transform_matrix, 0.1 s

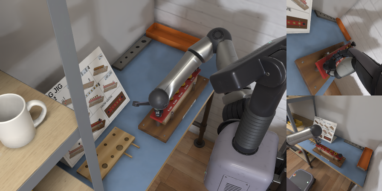R 378 -250 123, 0 1 -100, 14 -99 -1, 28, tips 11 19 104, 19 59 105, 4 60 105, -8 34 51. Base. Camera 124 531 1113, 26 -62 -74, -92 -39 0
matrix: 0.990 0.142 0.004 0.378 0.142 -0.990 0.006 -0.250 0.004 -0.006 -1.000 0.123; gripper: 0.028; thumb: 0.011 0.019 0.104; index: 0.019 0.059 0.105; middle: 0.004 0.060 0.105; ring: -0.008 0.034 0.051
base: 0.000 0.000 0.000

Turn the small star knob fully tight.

matrix: 0.943 -0.331 -0.003 0.378 -0.331 -0.943 0.004 -0.249 -0.004 -0.002 -1.000 0.124; gripper: 0.013; thumb: 0.016 0.050 0.092; index: 0.017 0.042 0.100; middle: 0.004 0.044 0.099; ring: -0.008 0.034 0.050
